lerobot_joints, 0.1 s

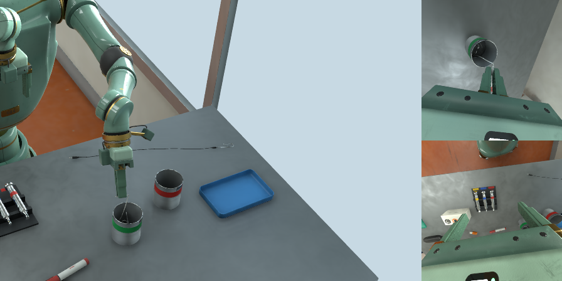R joints 139 37 -99 103 -98 120 -155, 434 -155 309, 0 0 -100, 0 100 0, 110. L joints 92 -3 -59 45 78 -93 -42, 718 4 150, 46 -16 -88, 82 -32 48, 5. Torso joints 274. Camera 1693 -767 1385, -52 56 -64, 64 76 14
{"right_j1.pos": 138.8, "right_j2.pos": 36.5, "right_j3.pos": -99.1, "right_j4.pos": 103.0, "right_j5.pos": -97.7, "right_j6.pos": 120.0, "right_j7.pos": -154.9, "right_grip.pos": 100, "left_j1.pos": 91.7, "left_j2.pos": -2.6, "left_j3.pos": -59.0, "left_j4.pos": 44.9, "left_j5.pos": 78.1, "left_j6.pos": -93.4, "left_j7.pos": -42.3, "left_grip.pos": 5, "t1.pos": 273.9}

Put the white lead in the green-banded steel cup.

{"right_j1.pos": 138.8, "right_j2.pos": 36.5, "right_j3.pos": -99.1, "right_j4.pos": 102.9, "right_j5.pos": -97.7, "right_j6.pos": 120.0, "right_j7.pos": -154.9, "right_grip.pos": 100, "left_j1.pos": 90.7, "left_j2.pos": -2.4, "left_j3.pos": -59.1, "left_j4.pos": 43.3, "left_j5.pos": 76.9, "left_j6.pos": -90.9, "left_j7.pos": -44.6, "left_grip.pos": 0, "t1.pos": 273.9}
